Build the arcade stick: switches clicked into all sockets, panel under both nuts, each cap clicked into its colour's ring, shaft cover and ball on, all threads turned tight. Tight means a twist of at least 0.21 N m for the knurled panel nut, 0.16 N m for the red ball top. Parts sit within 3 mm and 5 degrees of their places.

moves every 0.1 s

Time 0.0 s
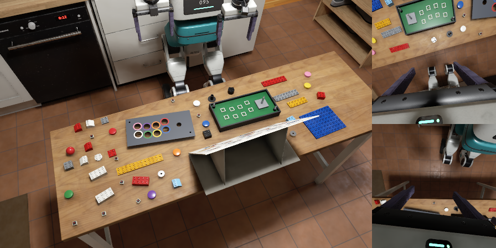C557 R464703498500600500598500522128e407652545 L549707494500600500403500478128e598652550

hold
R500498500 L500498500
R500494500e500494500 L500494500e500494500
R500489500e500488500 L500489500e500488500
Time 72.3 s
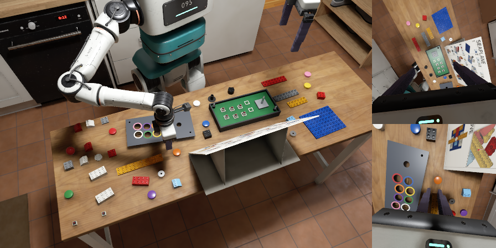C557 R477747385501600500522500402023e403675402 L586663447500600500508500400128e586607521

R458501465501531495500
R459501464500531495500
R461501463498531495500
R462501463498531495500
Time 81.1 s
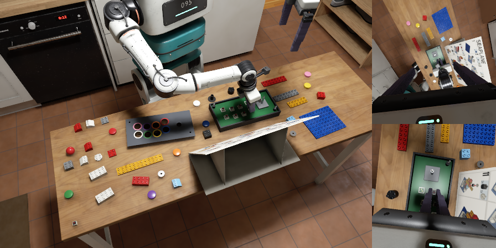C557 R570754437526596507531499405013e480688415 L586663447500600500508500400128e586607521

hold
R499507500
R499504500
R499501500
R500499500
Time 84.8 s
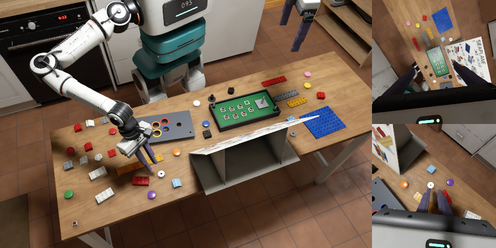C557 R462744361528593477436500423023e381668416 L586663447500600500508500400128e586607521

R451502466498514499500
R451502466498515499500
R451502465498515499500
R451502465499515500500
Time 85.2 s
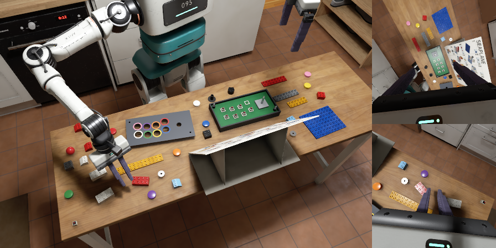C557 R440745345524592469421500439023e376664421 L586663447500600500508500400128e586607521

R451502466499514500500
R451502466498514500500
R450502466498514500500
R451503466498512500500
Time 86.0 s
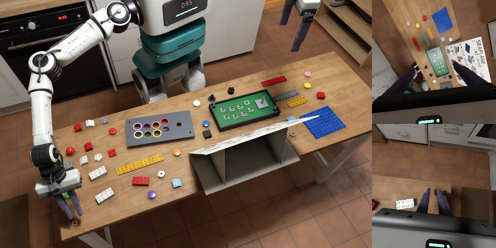C557 R399749317513591460405500469023e381669416 L586663447500600500508500400128e586607521

R488510491499502501500
R496505496
hold
R500500500
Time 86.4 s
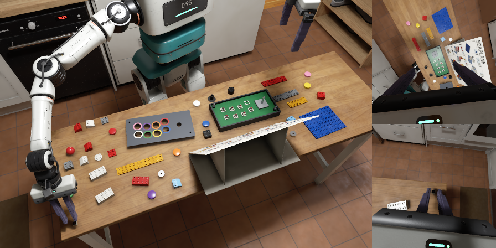C557 R396752314512591459404500471023e383671414 L586663447500600500508500400128e586607521

hold
R500504499
R501512498500499500500
R502517498
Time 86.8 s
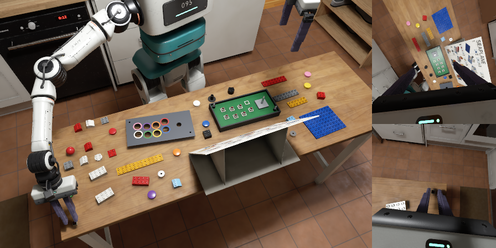C557 R396755314512591459404499470023e385672413 L586663447500600500508500400128e586607521

R502517499
R500513500
R499508500
R500504500
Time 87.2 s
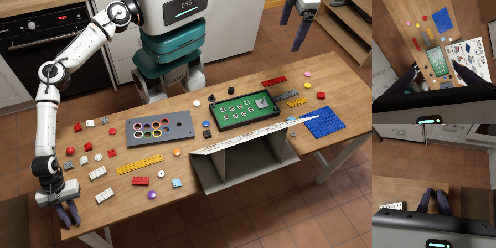C557 R396760314512591459405499470023e387675412 L586663447500600500508500400128e586607521

hold
hold
R500500500500499500477
hold
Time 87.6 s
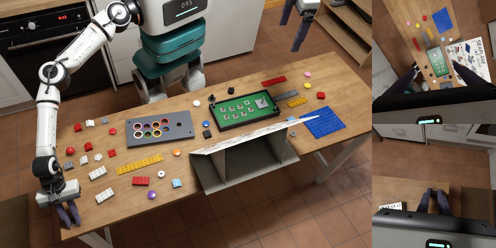C557 R396761314512591459405499470023e387675412 L586663447500600500508500400128e586607521

hold
hold
hold
hold
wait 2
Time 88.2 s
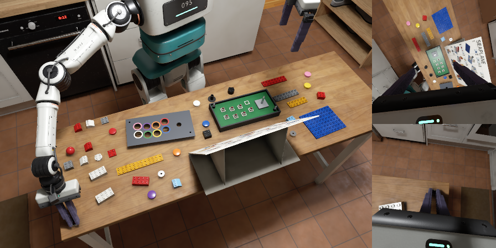C557 R396761314512591459405499469013e387675412 L586663447500600500508500400128e586607521

R500486500
R502473502
R509471512
R519478524500498500500
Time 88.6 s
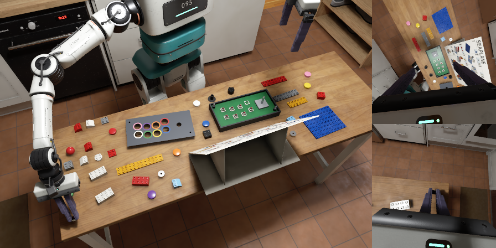C557 R399751317512590459405499469013e382670415 L586663447500600500508500400128e586607521

R528484535500496500500
R535489542501495499500
R537493545501492499500
R538495546501490499500
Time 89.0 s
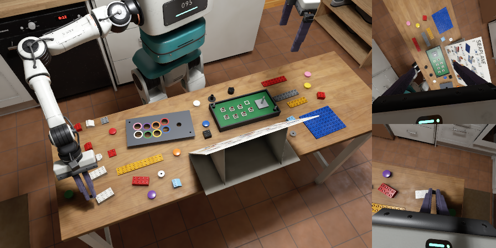C557 R412746333515590460408498462013e373660425 L586663447500600500508500400128e586607521

R539496546501488499500
R539497546502487500500
R540498544501486500500
R541498543501485499500
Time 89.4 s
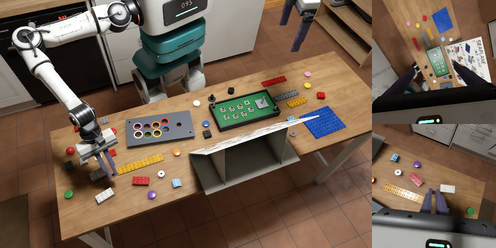C557 R431744356523591464418499443013e369655430 L586663447500600500508500400128e586607521

R542498542501486499500
R543498541501486500500
R544499540501485500500
R544499540501485499500
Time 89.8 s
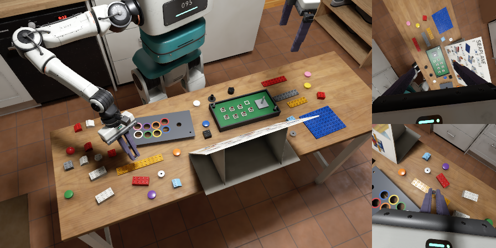C557 R450743374530591471432499426013e369655430 L586663447500600500508500400128e586607521

R544500539501486499500
R545500538501486500500
R546500537500486500500
R546500536500486500500
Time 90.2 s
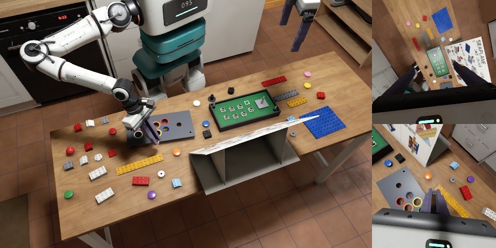C557 R470743391536591478450499414013e374662423 L586663447500600500508500400128e586607521

R547500535501486499500e526525475
R547500535501485499500
R548500534500485500500
R548500534500486500500
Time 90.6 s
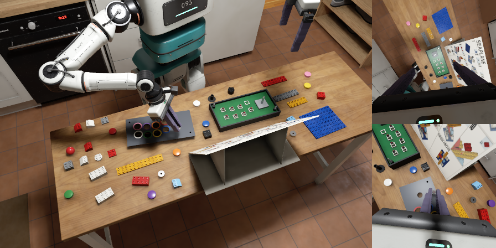C557 R492743406540591488471500404013e387675412 L586663447500600500508500400128e586607521

R549500533500486499500
R549500532500486499500e551523480
R550500531500486500500e556519482
R550500529500486500500e558517487
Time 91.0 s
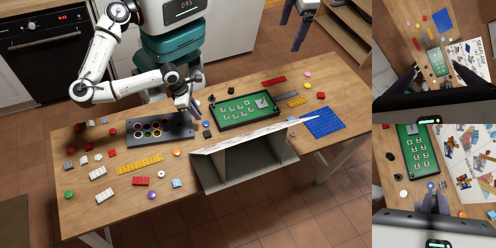C557 R514743420542591496492500400013e410686402 L586663447500600500508500400128e586607521

R551500529500486500500e558514491
R552500528500486499500
R552500527501486499500
R552500526501487499500
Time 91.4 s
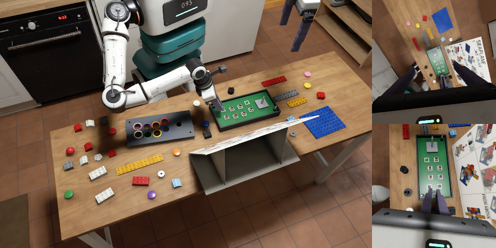C557 R537744433541591506514501401013e437691400 L586663447500600500508500400128e586607521

R553501525500488499500
R553502524500490499500
R549504522500492499500
R544506520500494499500
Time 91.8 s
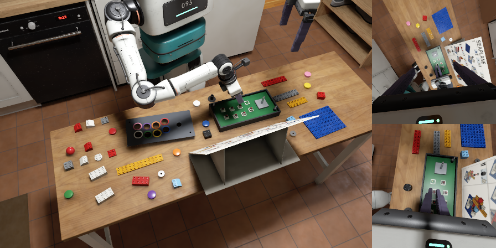C557 R559745443540591512528501404013e461692406 L586663447500600500508500400128e586607521

R532509514500496499500
R519511508
R509508503
R502502501500500499500
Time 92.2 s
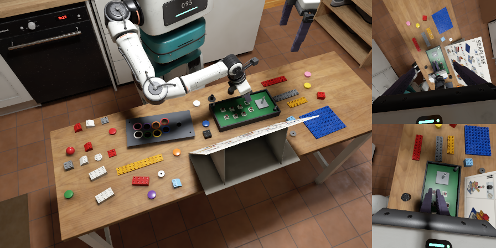C557 R567749447540591513531500405013e470693411 L586663447500600500508500400128e586607521

R500500499
hold
hold
R500504500
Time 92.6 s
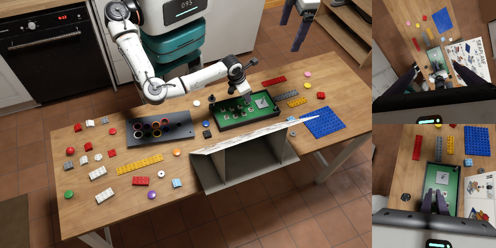C557 R567749447540591513531500405013e470693411 L586663447500600500508500400128e586607521

R500507500
R500509500
R500508500
R500507500
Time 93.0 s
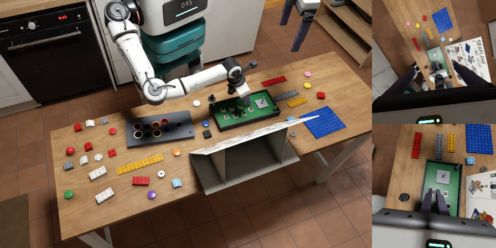C557 R567752447540591513531500405013e469694411 L586663447500600500508500400128e586607521

R500506500
hold
R500501500
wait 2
R500504500
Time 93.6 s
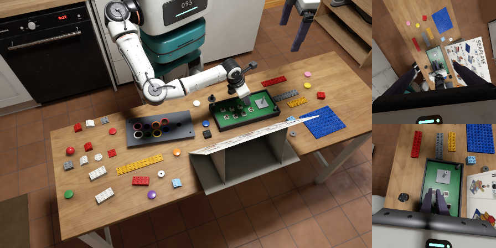C557 R567753447540591513531500405013e469695412 L586663447500600500508500400128e586607521

R500507500
R499509500
R499511500
hold
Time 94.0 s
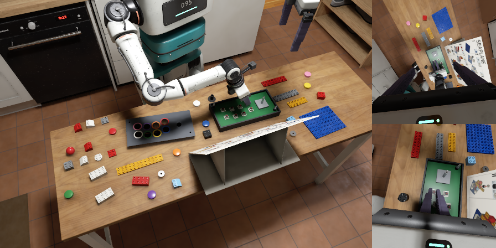C557 R567754447542590513531500405013e469696412 L586663447500600500508500400128e586607521

hold
R500507499
R500504499
R500501499
R500499500
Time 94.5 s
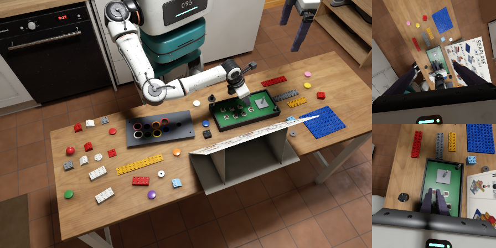C557 R567754447541590513531500405013e469695412 L586663447500600500509500400128e586607521

hold
hold
R500499499500500501510
R500499499500500501507
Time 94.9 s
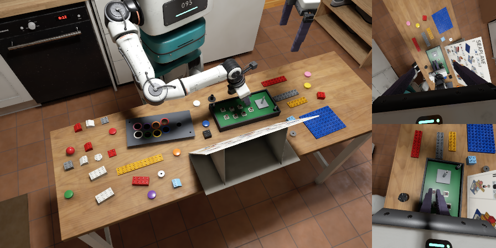C557 R567754447540591513531500405013e469695412 L586663447500600500508500400128e586607521

hold
hold
hold
R500500501
R499493500
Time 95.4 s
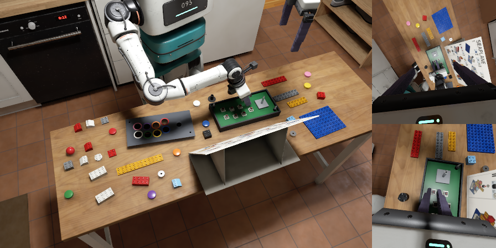C557 R567753447540591513531500405020e470695412 L586663447500600500508500400128e586607521

R497482499
R485478496500502501534
R468481490499504502500
R455488485499507504500
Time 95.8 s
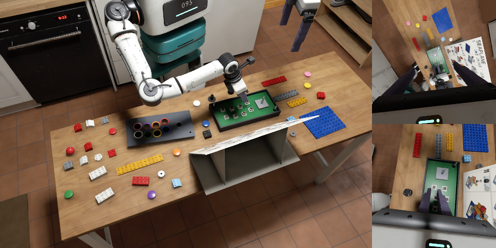C557 R560745444539591511528500404020e465691407 L586663447500600500508500400128e586607521

R447494483499510506500
R443497482499512507500
R442498481499513508500
R442499481499514509500
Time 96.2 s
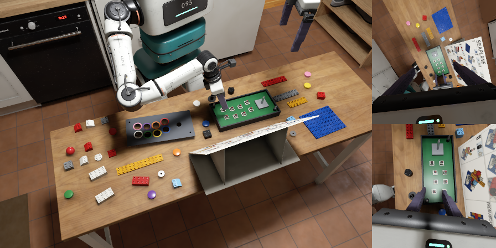C557 R535743436532595503510500401054e447689401 L586663447500600500508500400128e586607521

R442499481500514509500
R442499482501513509500
R442498482501513509500
R442498481501513509500
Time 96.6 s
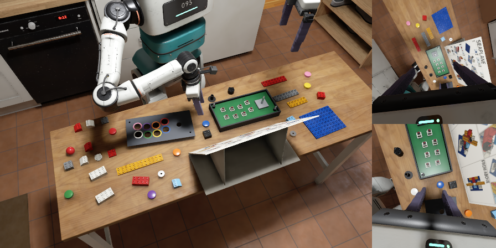C557 R510742428520598498490500401054e428686399 L586663447500600500508500400128e586607521

R442498481501513508500
R442499481501514508500
R442500482502514509500e452482510
R447504483503513508500e456482513
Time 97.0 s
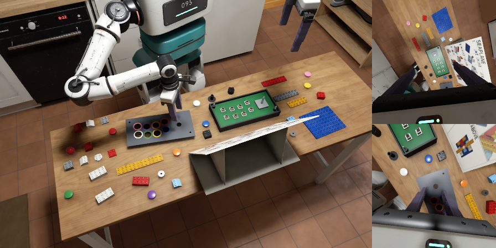C557 R484741420509600497469500405054e406679402 L586663447500600500508500400128e586607521

R455512485503511507500
R467519490502509506500
R482521494501506504500
R493517498501503502500
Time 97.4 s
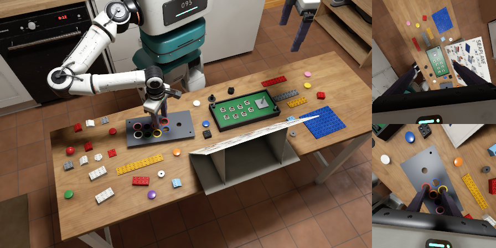C557 R470748415501600500456500410054e395677407 L586663447500600500508500400128e586607521

R498508499
hold
hold
hold
R501507500
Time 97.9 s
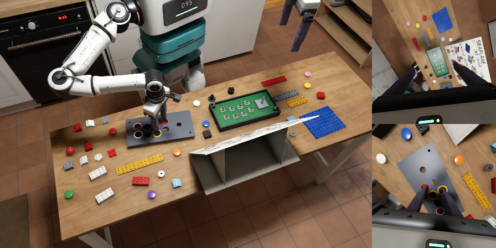C557 R469750415500600500456500410054e395677407 L586663447500600500508500400128e586607521

R501514500
R501516501
R500514501
R500510500
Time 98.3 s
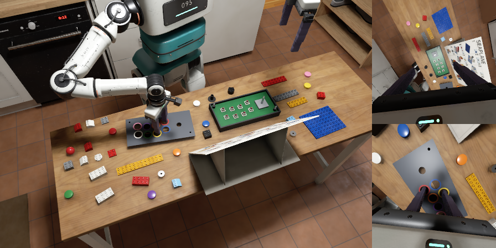C557 R470756415500600500456500410054e396680407 L586663447500600500508500400128e586607521

R500506499
hold
R500503500500500500460
R500503500500500500460
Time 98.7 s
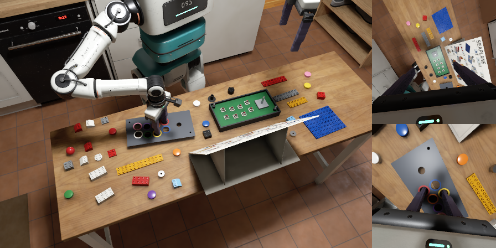C557 R470757415500600500456499410054e396680407 L586663447500600500508500400128e586607521

R500503500500500500460
hold
R498503500501500501460
hold
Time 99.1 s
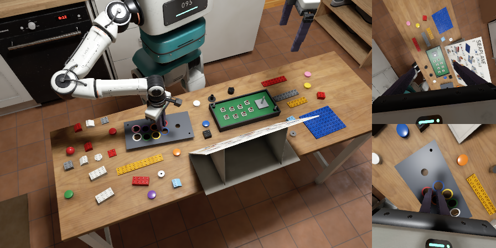C557 R470757415500600500456500410014e396680407 L586663447500600500508500400128e586607521

hold
hold
hold
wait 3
R499503499500500500540
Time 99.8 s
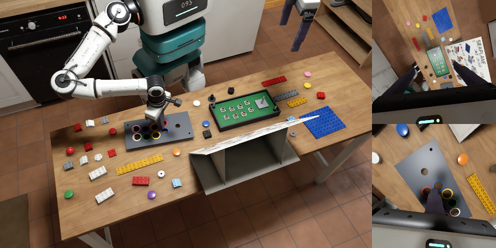C557 R470757415500600500456500410000e396680407 L586663447500600500508500400128e586607521

R499503499500500500540
R499503499500500500540
R499503499500500501540
R499503500500500501540
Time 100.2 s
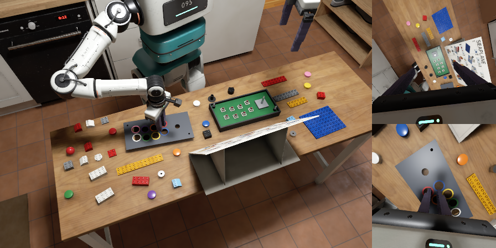C557 R470757414500600500456499410030e396680407 L586663447500600500508500400128e586607521

R500503501500500500524
R500503501500500500500
hold
R499500501
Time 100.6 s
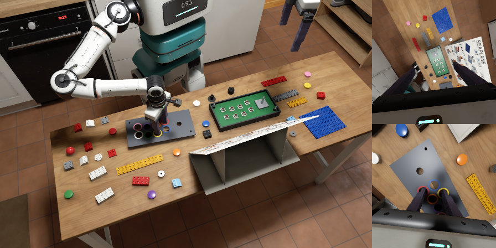C557 R470757414500600500456500410053e395680407 L586663447500600500508500400128e586607521

R499494501
R500488501
R501485500
R500487500
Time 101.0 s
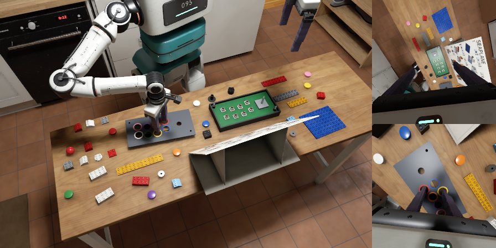C557 R470752415500600500456500410054e395679407 L586663447500600500508500400128e586607521

R500491500
R500495500
hold
hold
hold
